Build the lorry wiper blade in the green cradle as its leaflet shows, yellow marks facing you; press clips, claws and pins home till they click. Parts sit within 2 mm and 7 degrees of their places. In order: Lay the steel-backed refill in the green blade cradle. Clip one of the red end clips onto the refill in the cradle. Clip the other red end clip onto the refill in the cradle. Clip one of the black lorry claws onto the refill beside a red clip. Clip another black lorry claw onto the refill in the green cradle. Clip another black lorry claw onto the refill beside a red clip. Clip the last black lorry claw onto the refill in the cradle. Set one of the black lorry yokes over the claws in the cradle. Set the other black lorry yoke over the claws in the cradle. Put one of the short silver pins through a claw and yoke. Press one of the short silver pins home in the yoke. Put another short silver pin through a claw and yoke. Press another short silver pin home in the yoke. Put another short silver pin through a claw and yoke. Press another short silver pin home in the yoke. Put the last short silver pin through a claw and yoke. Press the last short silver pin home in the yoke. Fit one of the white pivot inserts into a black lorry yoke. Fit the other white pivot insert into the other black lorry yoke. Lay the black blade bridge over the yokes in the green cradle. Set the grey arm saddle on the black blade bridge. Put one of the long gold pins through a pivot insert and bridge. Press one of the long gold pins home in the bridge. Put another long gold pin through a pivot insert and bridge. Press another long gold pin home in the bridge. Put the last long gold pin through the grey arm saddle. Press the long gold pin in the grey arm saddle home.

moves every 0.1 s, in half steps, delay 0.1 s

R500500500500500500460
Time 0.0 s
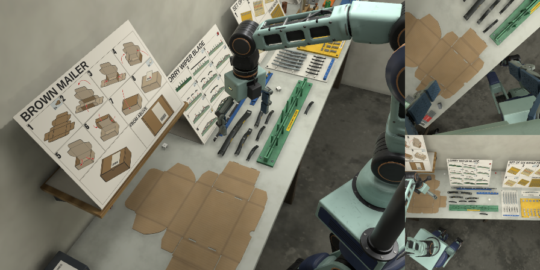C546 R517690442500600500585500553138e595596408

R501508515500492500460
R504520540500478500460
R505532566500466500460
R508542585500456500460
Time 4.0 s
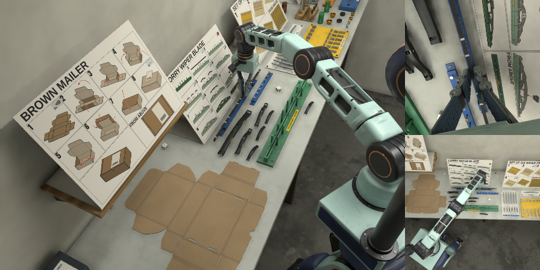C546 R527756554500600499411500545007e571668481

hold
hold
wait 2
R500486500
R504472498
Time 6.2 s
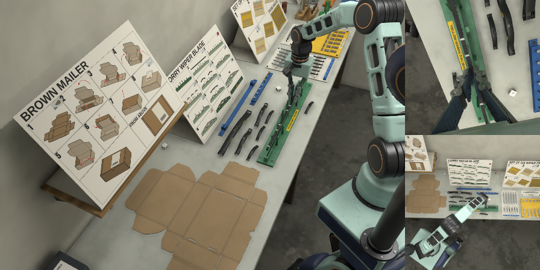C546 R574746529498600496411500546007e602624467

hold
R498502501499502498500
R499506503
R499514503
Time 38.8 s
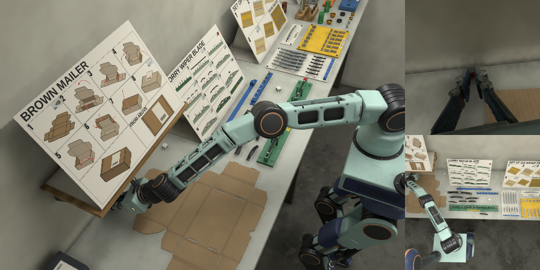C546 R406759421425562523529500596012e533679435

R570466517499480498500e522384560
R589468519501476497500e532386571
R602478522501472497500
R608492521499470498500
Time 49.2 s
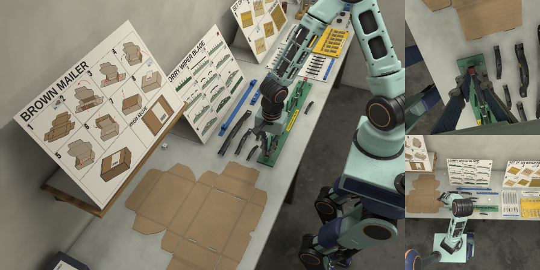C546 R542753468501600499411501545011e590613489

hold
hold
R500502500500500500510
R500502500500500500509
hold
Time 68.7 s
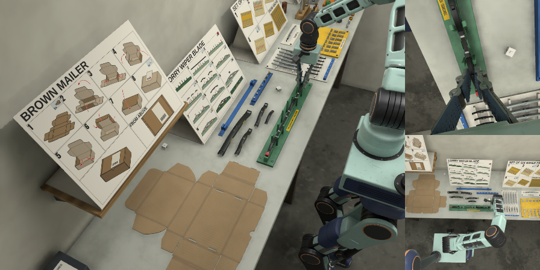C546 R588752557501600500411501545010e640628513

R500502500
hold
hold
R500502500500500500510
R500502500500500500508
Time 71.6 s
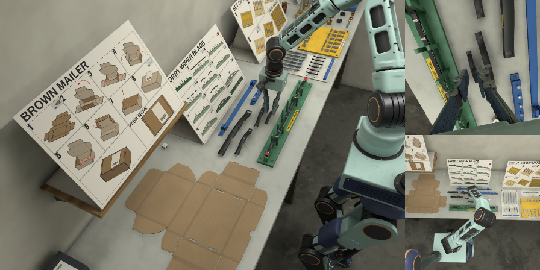C546 R551755522501600499411501545018e612624511

R500520500
hold
R500502500
hold
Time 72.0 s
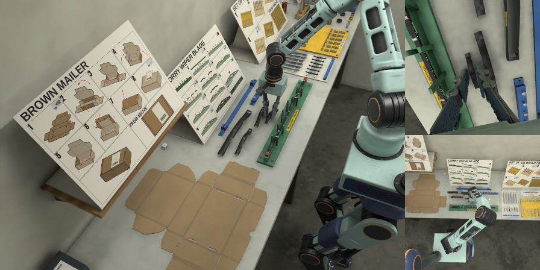C546 R550760522500600499411500546018e611627513

R500500500500500500482
hold
hold
hold
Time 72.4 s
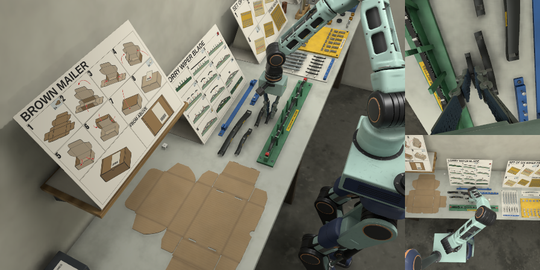C546 R550760522500600499411500546010e611627513

hold
hold
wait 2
R500490500
R501476497
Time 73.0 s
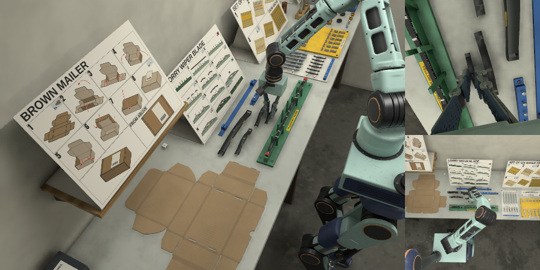C546 R550760522500600499411500546010e611627513

R509452487
R516428474
R525416459e545444445
R531418449
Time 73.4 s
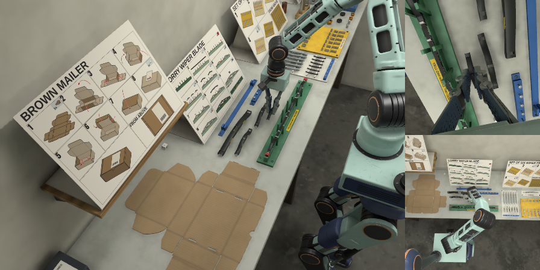C546 R552750519499600499411500546010e615620507

R538452437
R540492432
R527530454
R509550482
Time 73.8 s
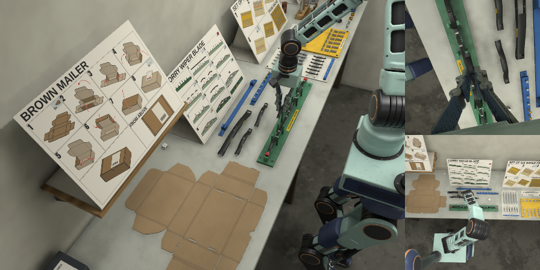C546 R560739507499600500411500546010e622609494

R500538496497500499500
hold
R500498500
hold
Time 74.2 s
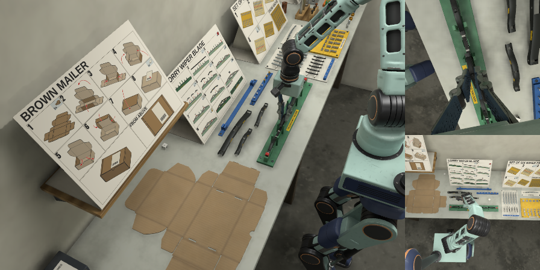C546 R561746504500600498411501546010e619611497

hold
hold
R499510498
R499520498
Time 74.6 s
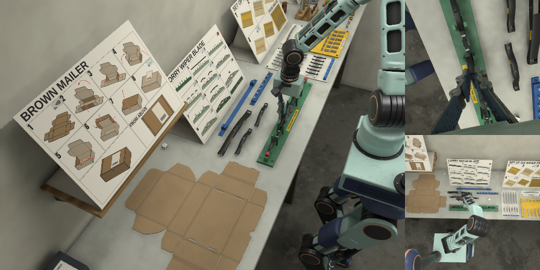C546 R561746505500600498411501546010e620611497

R499520498
R500516500
R500514500
R500512500
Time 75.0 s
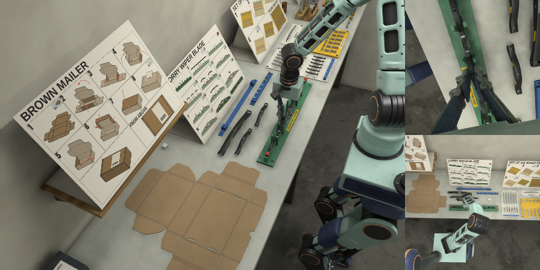C546 R561750504500600498411501546010e617613499

R500512500
R500514500
R500520500
R500526500
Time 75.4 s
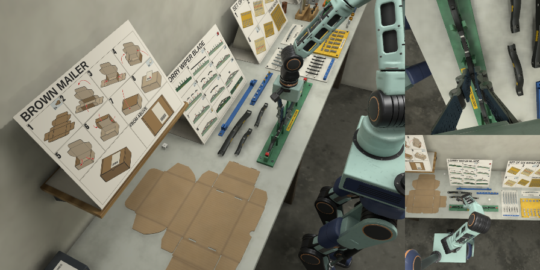C546 R561752504500600499411500546010e616613500

hold
hold
R500508500
R500498500
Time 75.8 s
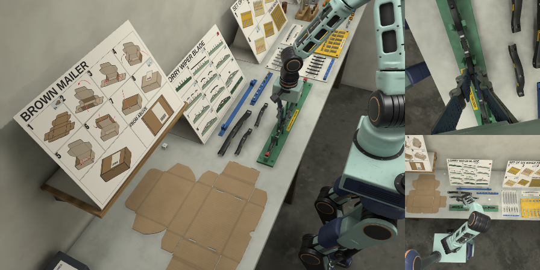C546 R561752504500600499411500546010e615614500

hold
hold
R500498500
hold
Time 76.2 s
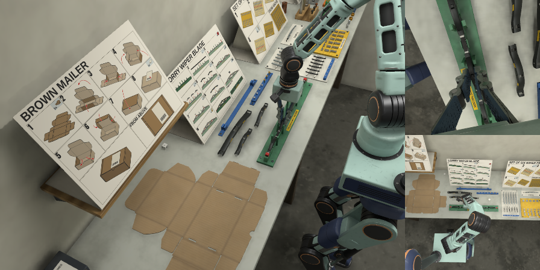C546 R561752504500600499411501546010e616614500

hold
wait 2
R500500500500500500510
R500500500500500500508
hold
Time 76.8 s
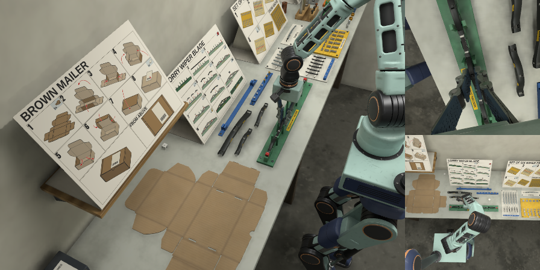C546 R561752504500600498411501546014e616614500

hold
R500490500
R500474500
R489462496
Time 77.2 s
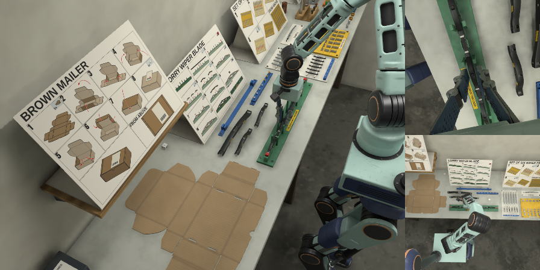C546 R561751504500600498411501545018e616613500

R470458488
R446468480499500498505e481500498
R426490471e452516516
R413512467e432526524
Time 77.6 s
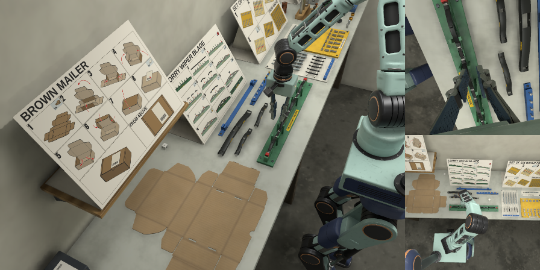C546 R552743501500600499411501546023e616611496

R407524465e420534523
R410528466e420536519
R413528467e422538513
R424524472e433534508
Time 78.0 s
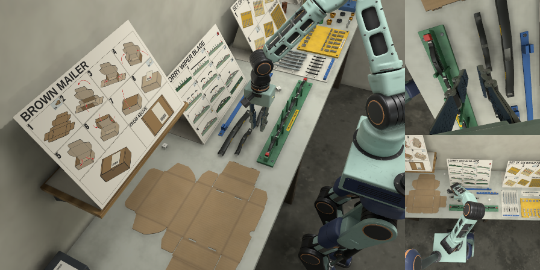C546 R533748494501600498411502546023e599618501

R440520476e447528501
R461512483e466518499
R483506493e488506499
Re500498500
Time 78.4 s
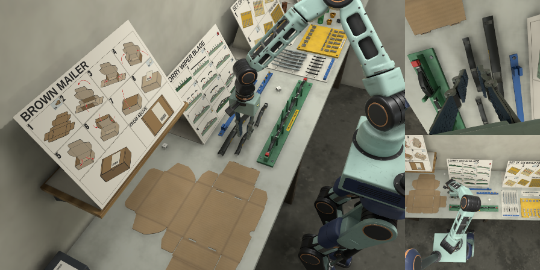C546 R522752489501600498411502546023e587625502

R501500502501498502500
hold
hold
R500516500
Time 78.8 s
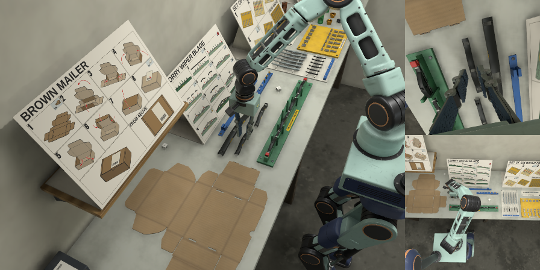C546 R522752489501600499411501545023e587625502

R500532500501502502500
R500532500
R500518500
R500508500
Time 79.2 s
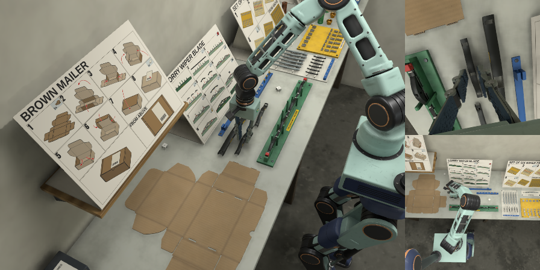C546 R522757489500600499411500546023e585626502

hold
hold
R500500500502500499476
hold
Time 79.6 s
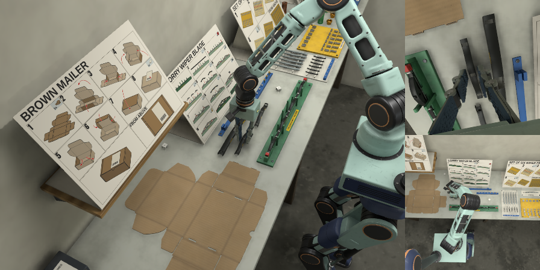C546 R522758489500600499411500546023e584627503

hold
hold
hold
hold
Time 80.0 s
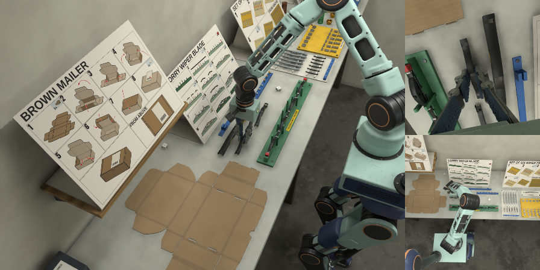C546 R522758489500600500411500546014e583627502

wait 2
R500490500
R504478500
R531466500502500504500
R561456502503500507500
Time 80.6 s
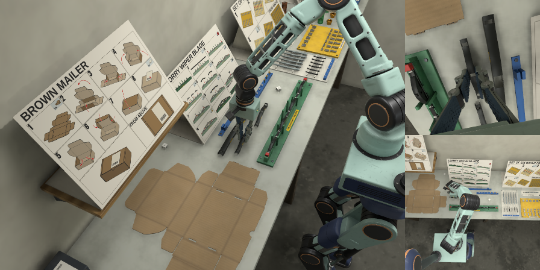C546 R522756489500600500411500545013e585626502

R583446502503500512500e593430462
R589444501505500511500e604428448
R597452502505500511500e600432432
R596466501504500509500e590442423
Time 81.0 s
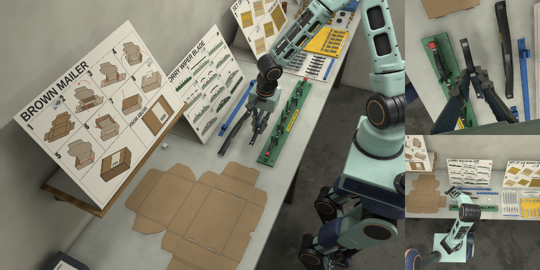C546 R538745490492600504411491545013e603611493

R580492501503500507500e559462438
R556512502503500505500e526482463
R529512501e508492485
R510504502e501498497
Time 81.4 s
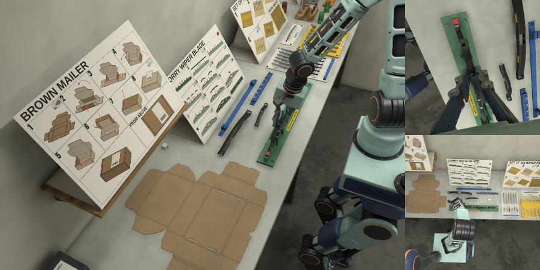C546 R555742490485599507412483545013e617602479

Re498500501
hold
hold
R497510499502502499500
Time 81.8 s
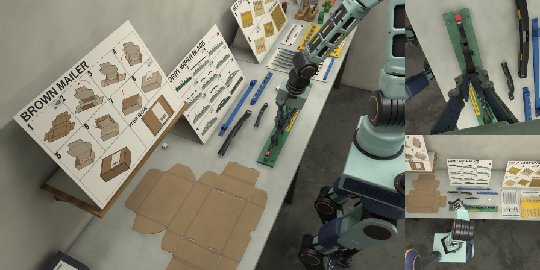C546 R556743490485599507412484545013e617601479

R496518497
R497516499
R498508501
R496502502500500500500
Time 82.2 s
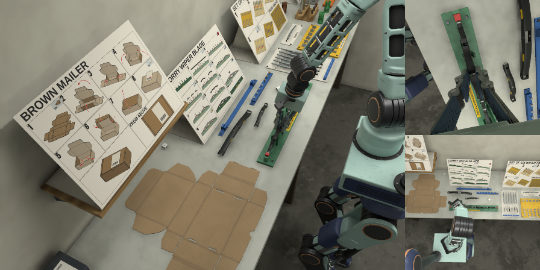C546 R556745490486599508413484546013e613602480

R493502503498500496500
R491502504495498489500
R494502505492498484500
R495502504491498482500
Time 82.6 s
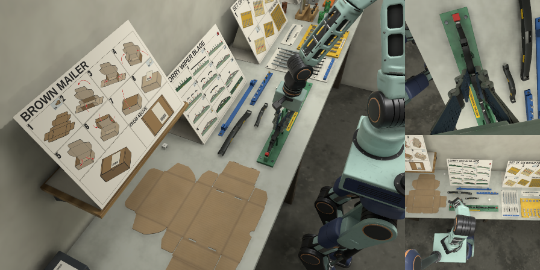C546 R554746490489599506412488545013e612604484

R495502503492498484500
R496500502495502489500
R498500501498506496500
R502502499500502500500
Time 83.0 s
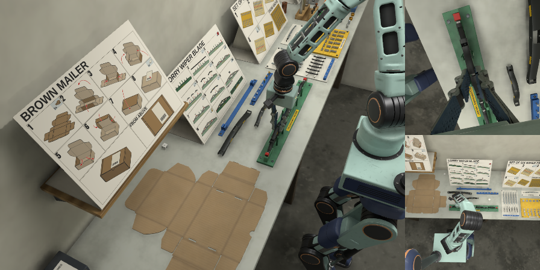C546 R553746491501600500411501546013e610609492

R504502498e504502505
R504504498
R502506499
R497512499
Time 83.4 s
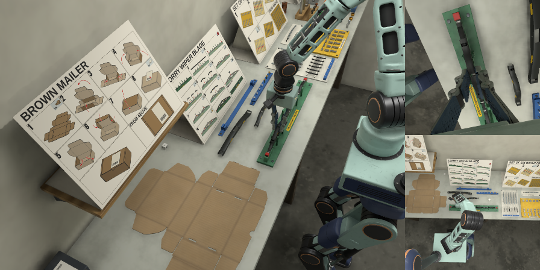C546 R554746491501600500412501547013e610609493

R498514501
hold
R498506501
hold
